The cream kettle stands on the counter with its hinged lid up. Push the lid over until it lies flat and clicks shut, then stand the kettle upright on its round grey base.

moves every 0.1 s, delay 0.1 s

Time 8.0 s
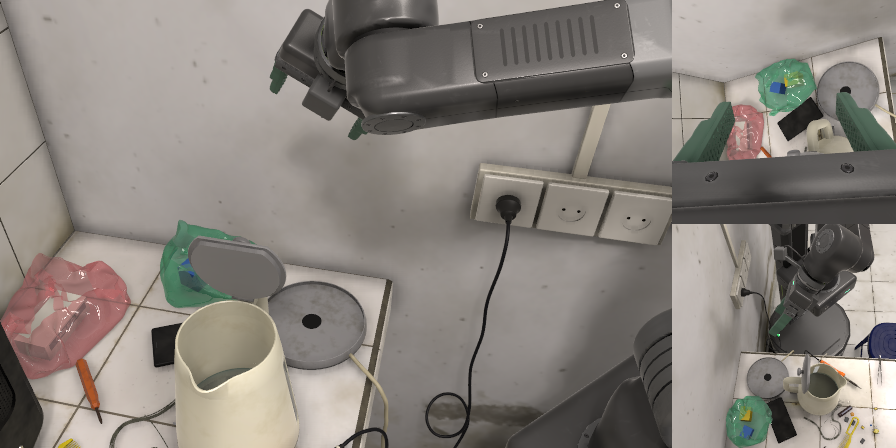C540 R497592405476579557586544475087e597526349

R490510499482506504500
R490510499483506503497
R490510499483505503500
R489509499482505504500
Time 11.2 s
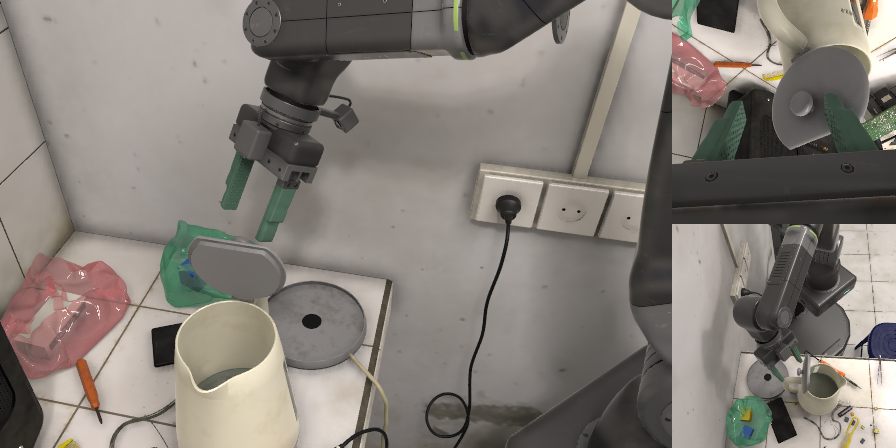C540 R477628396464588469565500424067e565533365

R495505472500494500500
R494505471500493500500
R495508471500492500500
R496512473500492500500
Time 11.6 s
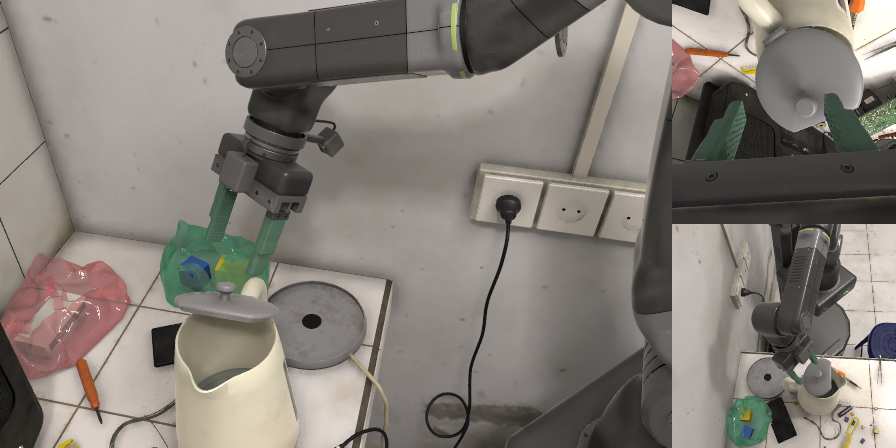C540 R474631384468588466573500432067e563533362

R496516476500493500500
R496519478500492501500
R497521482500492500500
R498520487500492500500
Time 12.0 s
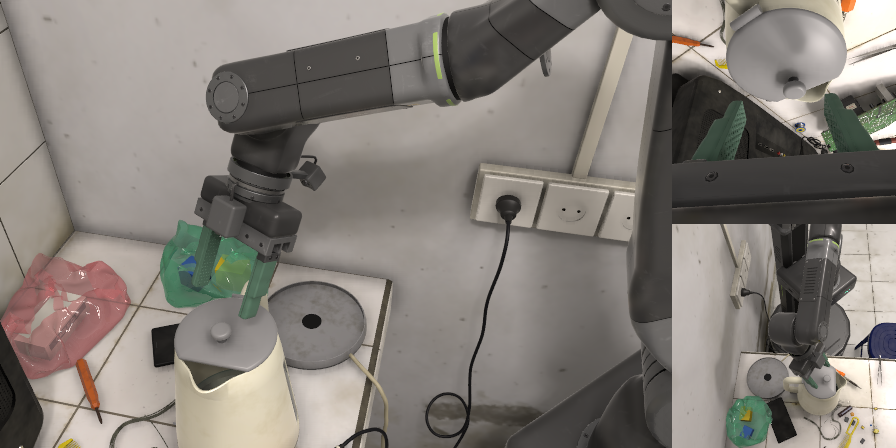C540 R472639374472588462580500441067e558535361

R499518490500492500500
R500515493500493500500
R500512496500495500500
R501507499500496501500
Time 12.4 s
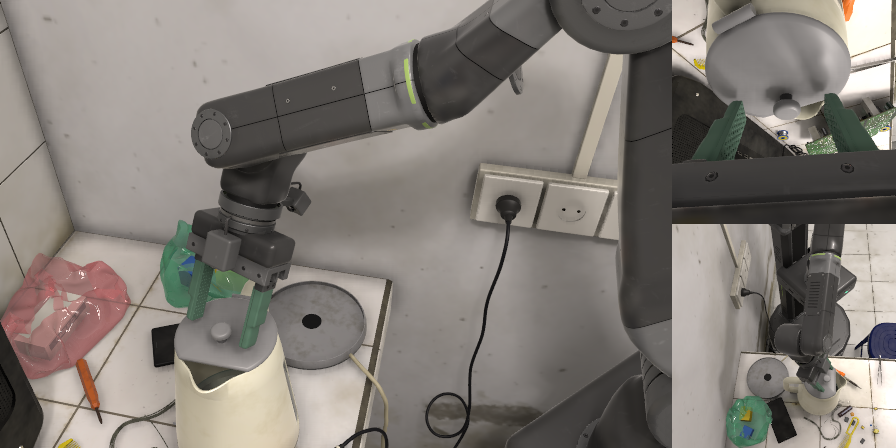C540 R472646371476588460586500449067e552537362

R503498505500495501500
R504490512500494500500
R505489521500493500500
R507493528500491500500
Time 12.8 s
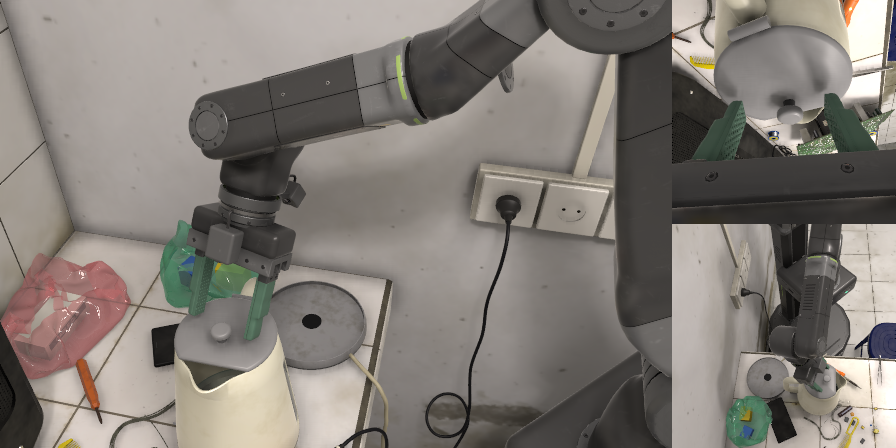C540 R473644376480588458590500457067e552538364

R509499535500489500500
R509503539500488500500
R508504537500489500500
R508504531500491500500
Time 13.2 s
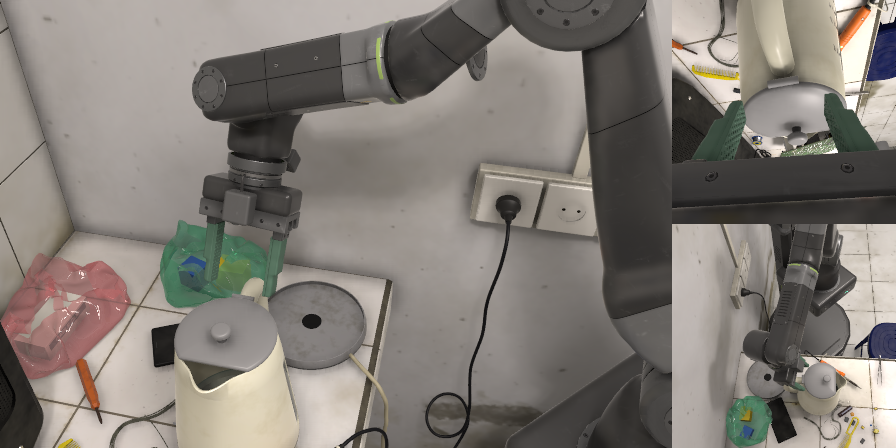C540 R476645393487588454596500473067e548542373

R506503523500493500500
R504502516500495500500
R503500508
R501499502501499500500
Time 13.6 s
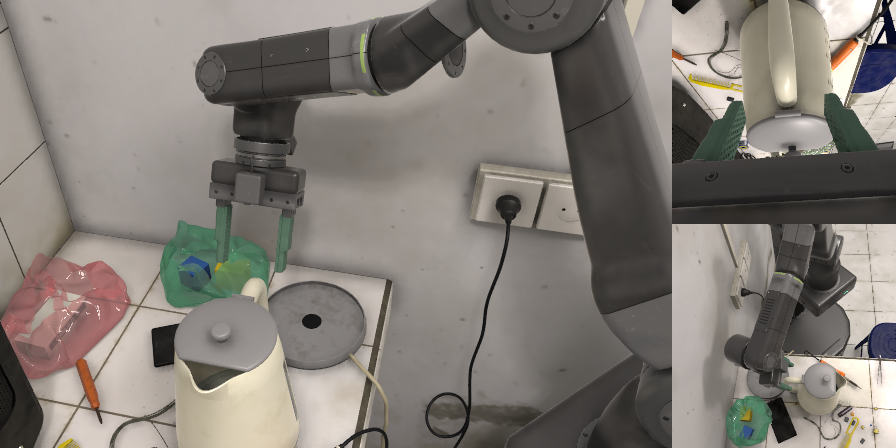C540 R478646400491588453598500480067e545545378

hold
hold
R501509497
R500519495500500500495
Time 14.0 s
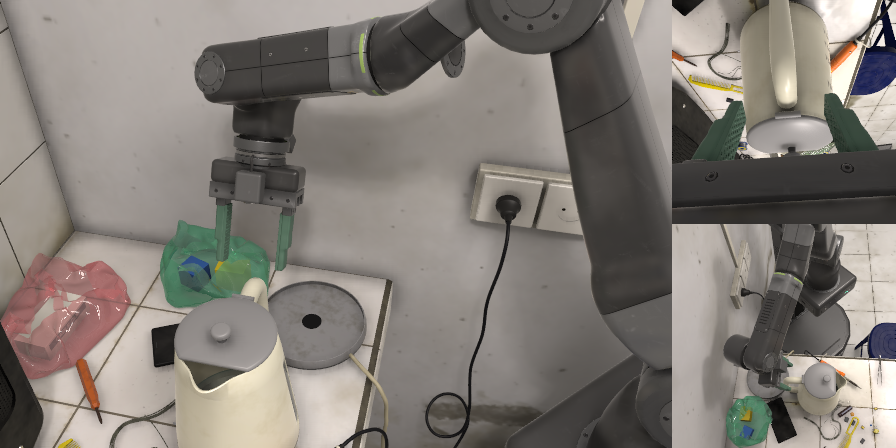C540 R478649400491588454598500481067e545545378

R499528493
R499532491500500500490
R499531491
R499526492500500500494
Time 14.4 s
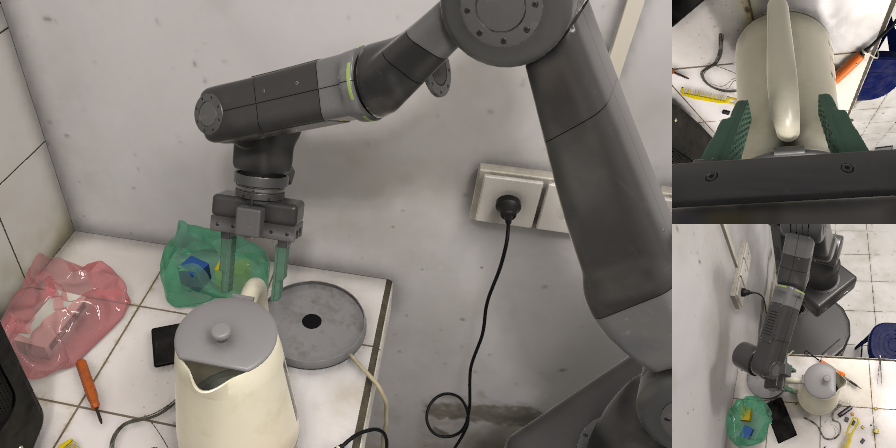C540 R477662396491588454598500481051e539549379

R500522492
R499519493500500500496
R499514494
R500510495
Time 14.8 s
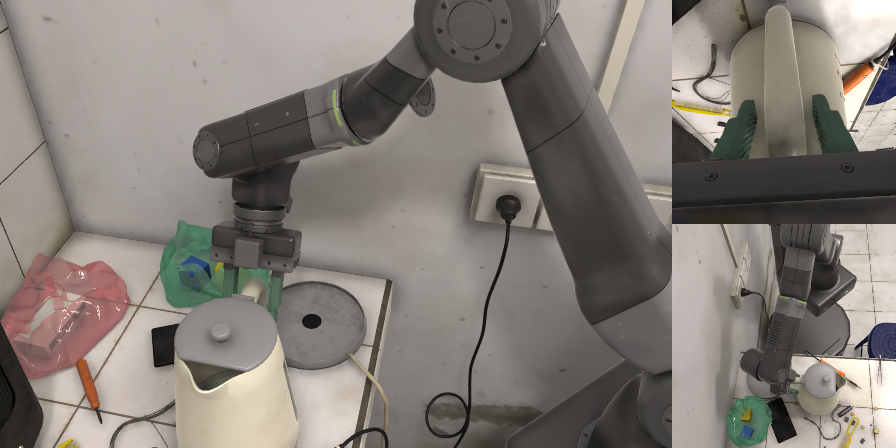C540 R476669394492588453598499481047e535552380

R501505497
hold
hold
R501499500500500501460
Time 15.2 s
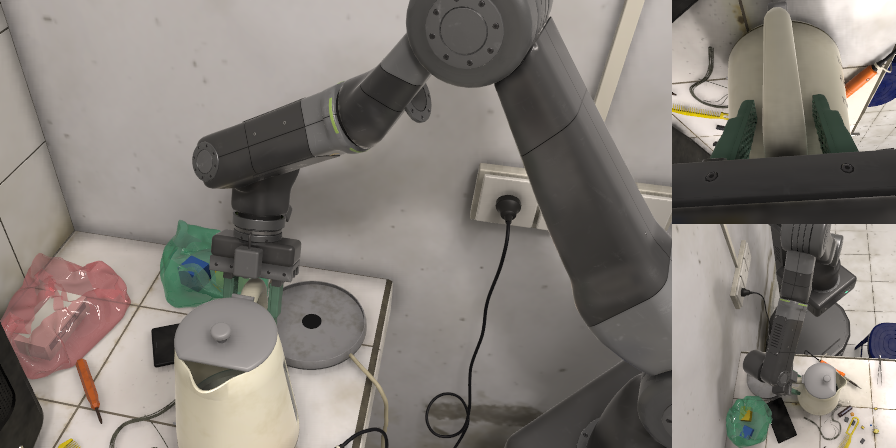C540 R476671393491588453598499481047e534553380

R501499500500500501460
R501499499501500500460
hold
R501500499500500500461
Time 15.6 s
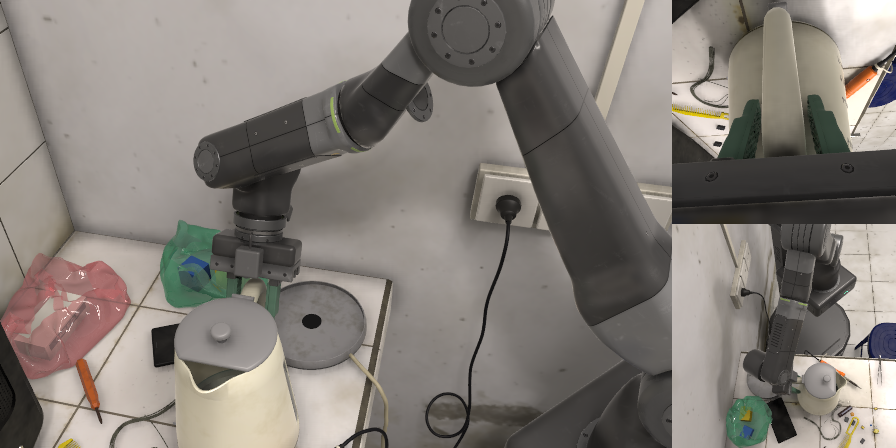C540 R476670393491588454598500481024e535553379

R500500500
hold
hold
hold
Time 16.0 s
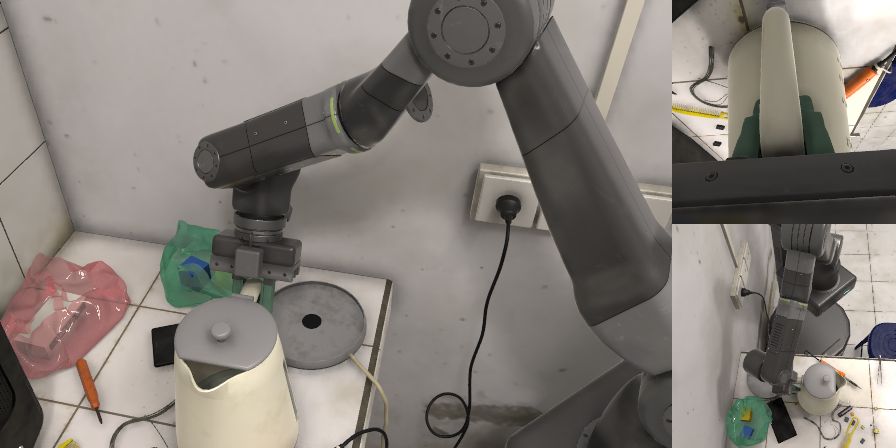C540 R476670393491588454598500481024e534553379

hold
hold
hold
R500494499499500500500
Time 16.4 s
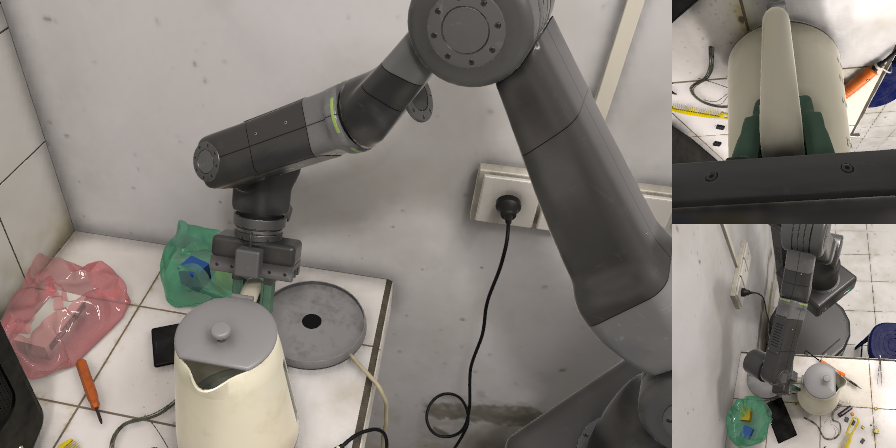C540 R476670393491588454598500481024e534553379

R500489499
R501483500498501500500
R501478500
R501473499
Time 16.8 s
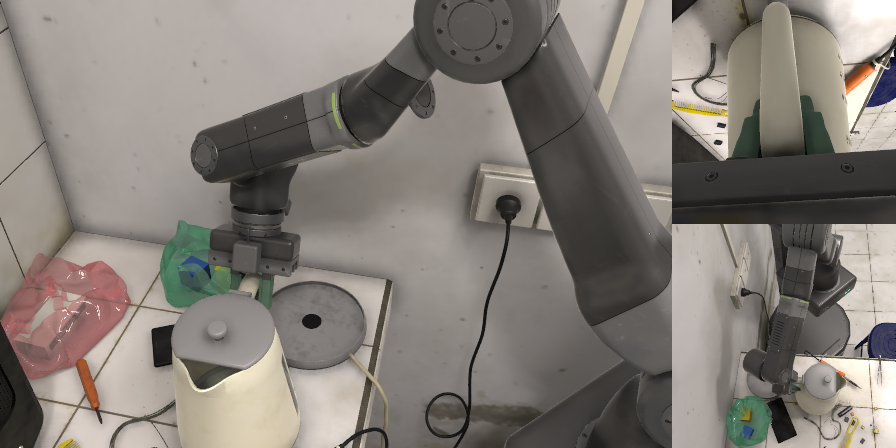C540 R476666393491589454598500481024e537550378

R502469500
R502472500
R501479500
R500488500
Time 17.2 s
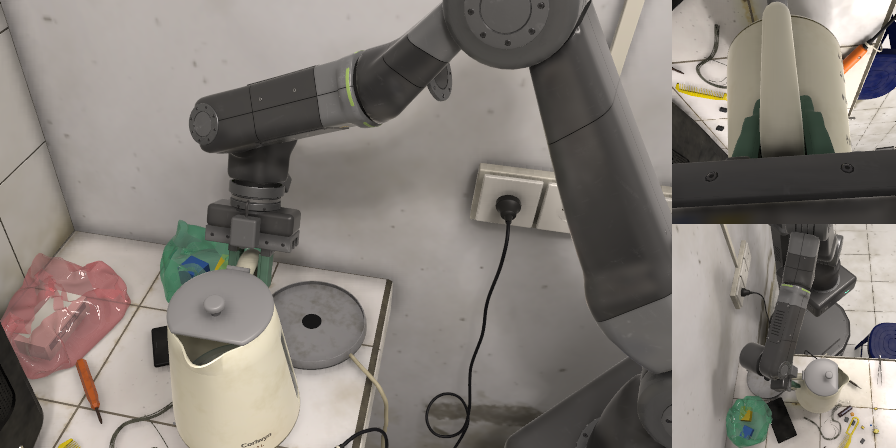C540 R476656393491588454598500481024e541547376

R501493500
hold
R502496499496500501500
R501496499495500501500
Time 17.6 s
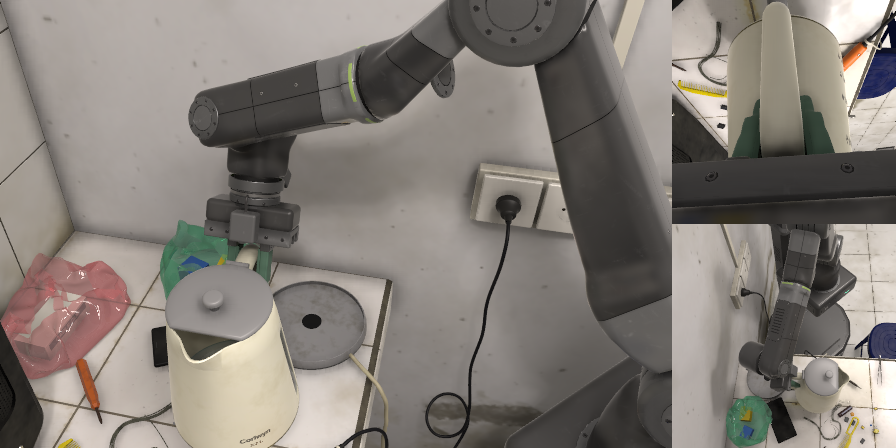C540 R476656393491588454598500481024e542546376

hold
hold
R508495503496506501500
R514494507495512501500
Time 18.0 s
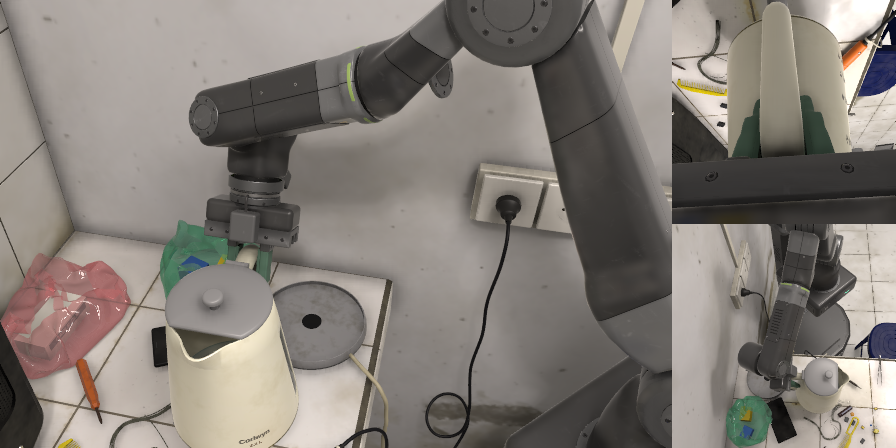C540 R477656394489587453597500477024e542546377

R518494509496516501500
R519494508497517501500
R519494507497517501500
R518494507496517501500
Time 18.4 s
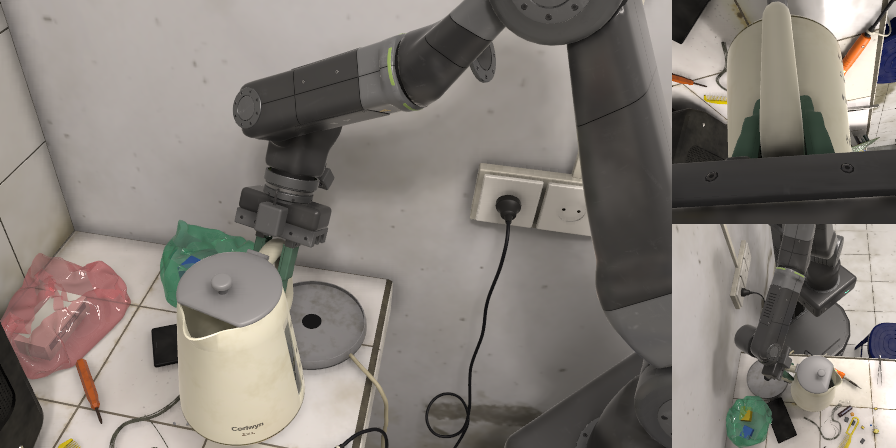C540 R484655398476587457588501453024e551541377

R517495507496517501500
R518495507496517501500
R518494506497517501500
R517494506497517502500
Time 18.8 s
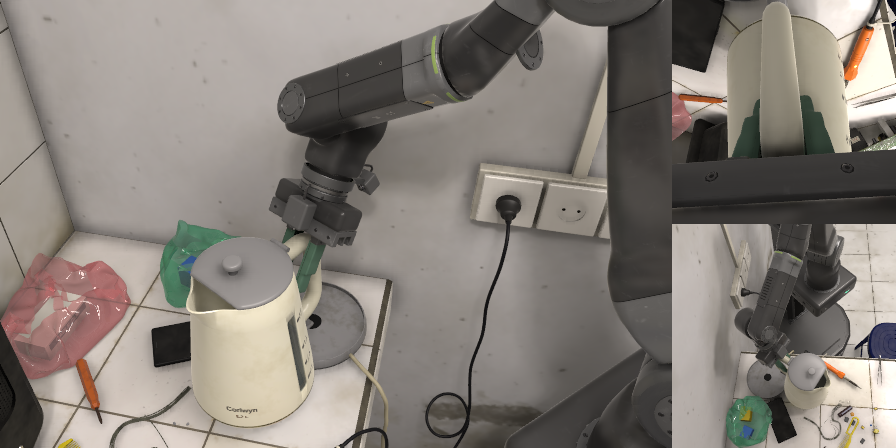C540 R492655401464587466569500428024e559537375

R517495507497516502500
R517495508497517502500
R517495508498517502500
R516494508498516503500
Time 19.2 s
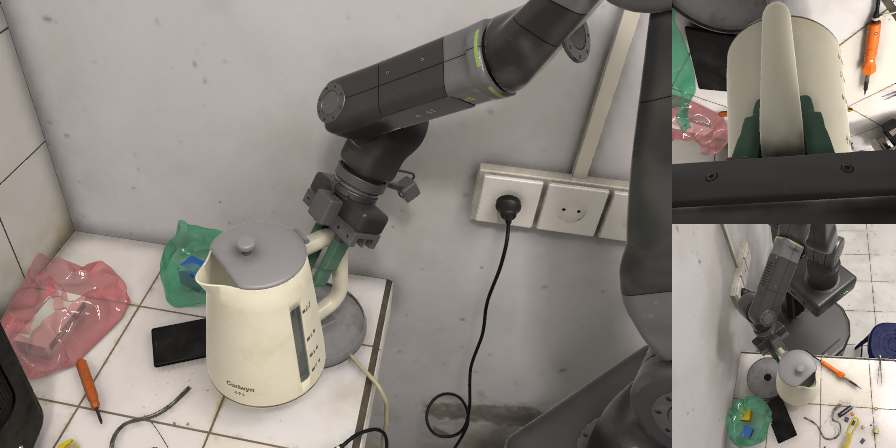C540 R498654405457587475550500414024e566534373

R516494509497516503500
R515494510498517503500
R515494511498517502500
R516495511498517502500
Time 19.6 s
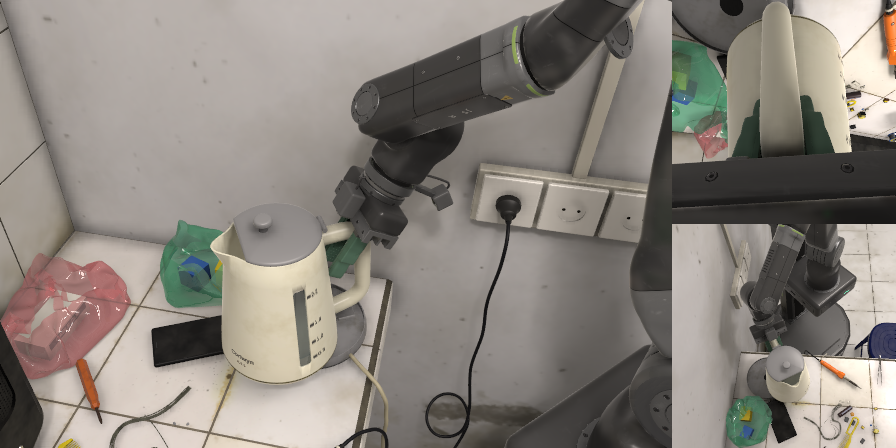C540 R505654410452587487526499403024e572531370

R515495511498517503500
R514494512499517503500
R512494512499516503500
R511495511500516503500
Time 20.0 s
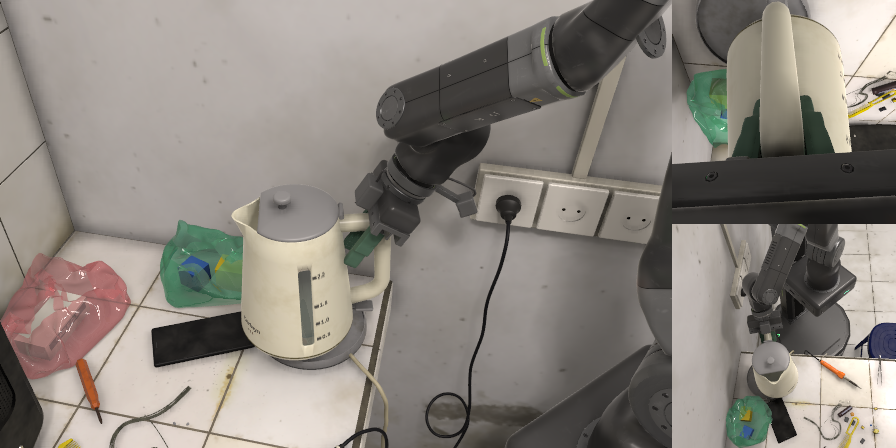C540 R510653416451587499499499400024e576530368

R510500509500514503500
R507506507499511503500
R504512504499506503500
R502514502500503503500
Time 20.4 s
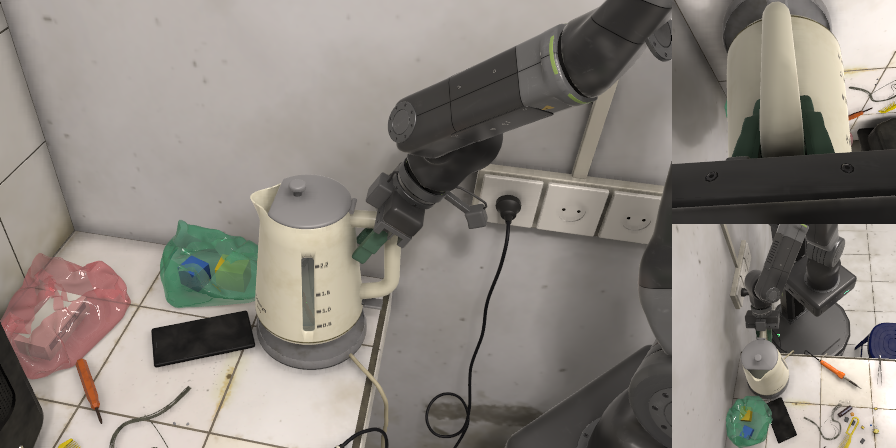C540 R514658419451587508482498402024e574531370

R500511499
R500507498
hold
R501496499
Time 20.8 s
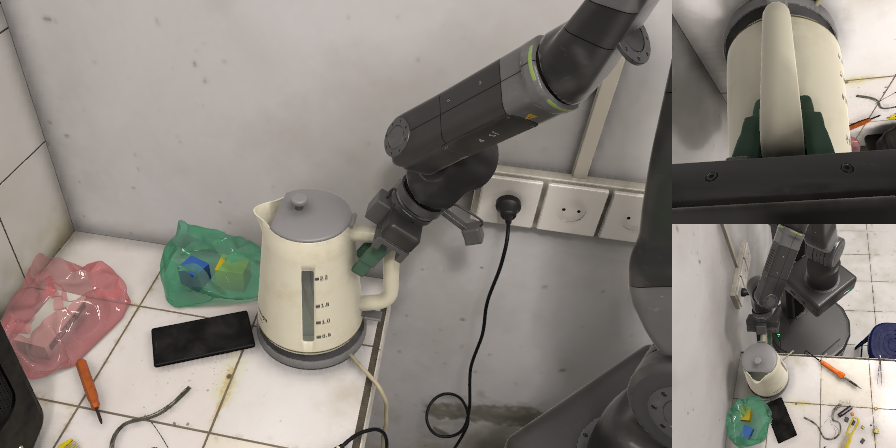C540 R513663419452587508481498402024e571532373

hold
R500495499502500504500
hold
R500495499502500504500
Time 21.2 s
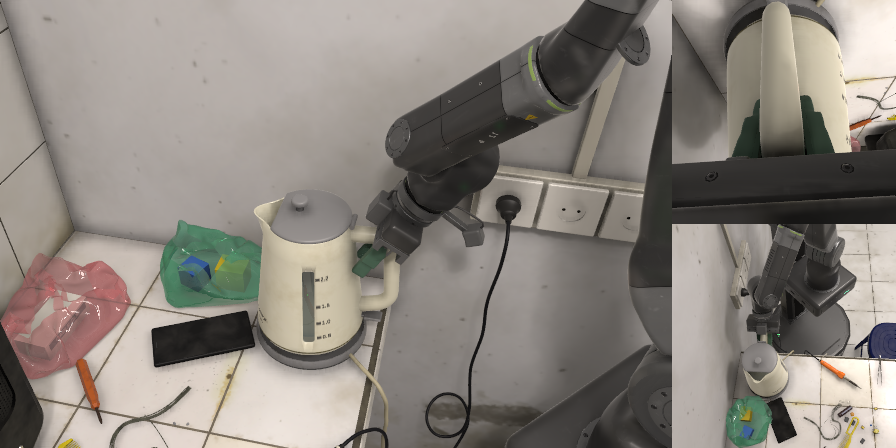C540 R514663419451587509481499402024e571532373

hold
hold
R501494499501500503500
hold
